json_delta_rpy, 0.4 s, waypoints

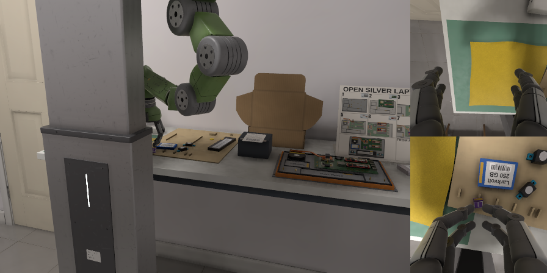R 273 52 853, 14 1 -99, 28 -96 3, 12, tips 18 -14 147, 18 14 147, -18 14 147, -18 -14 147. L 406 386 935, 0 0 -100, 5 -100 0, 126, tips 18 74 147, 18 -74 147, -18 -74 147, -18 74 147. Base. Camera -844 -563 1220, 91 32 -26, 33 -94 1

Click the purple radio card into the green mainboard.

{"right": {"position": {"x": -0.5, "y": -3.6, "z": -28.0}, "rotation": {"roll": 1.8, "pitch": 0.2, "yaw": 1.3}, "thumb": {"thumb_x": 0.0, "thumb_y": 0.1, "thumb_z": -0.1}, "index": {"index_x": 0.0, "index_y": 0.3, "index_z": 0.3}, "middle": {"middle_x": 0.0, "middle_y": 0.1, "middle_z": 0.3}, "ring": {"ring_x": 0.0, "ring_y": -0.1, "ring_z": 0.2}}, "left": {"position": {"x": -0.1, "y": -0.2, "z": 0.1}}}
